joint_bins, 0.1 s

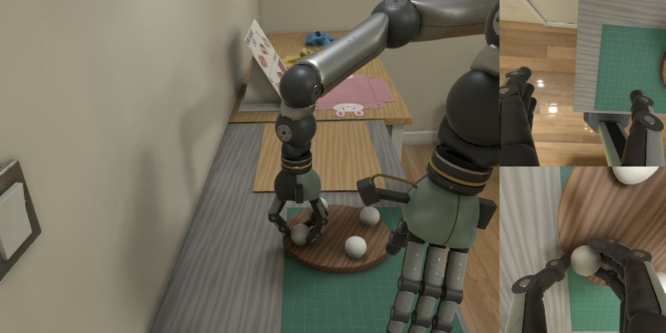R joints 89 0 -107 54 -76 9 -40, 620 -11 48, 0 0 -100, -100 -10 0, 36, tips 0 -23 144, 23 16 145, 0 30 147, -23 20 146. L joints 141 65 -134 125 -72 6 -125, 485 345 221, 26 -1 -97, 0 -100 1, 126, tips 0 76 145, 23 -74 147, 0 -74 147, -23 -74 147. Torso joints 720. Base. Camera 599 802 617, 12 -88 -45, -99 -10 -7

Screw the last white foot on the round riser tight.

127 130 132 130 127 124 171 42 128 127 128 128 128 128 128 128 128 128 128 128 128 128 128 128 128 128 128 255 128 128 128 128 128 128 128 128 128 128 128 128 128 128 128 128
